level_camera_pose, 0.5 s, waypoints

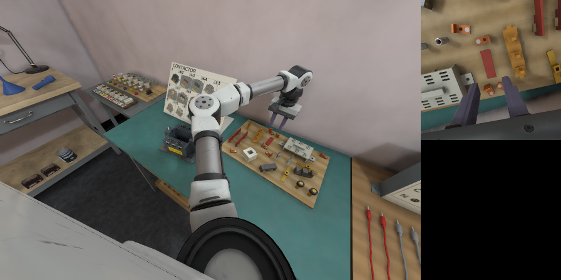R 308 433 499, 0 100 1, -75 -1 66, 34. Base. Head 20 47. Camera 551, 0 73 68, 100 0 0
R577608375500600501425499566034 B500500500 E500500

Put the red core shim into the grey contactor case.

R577632373500600500425500566034
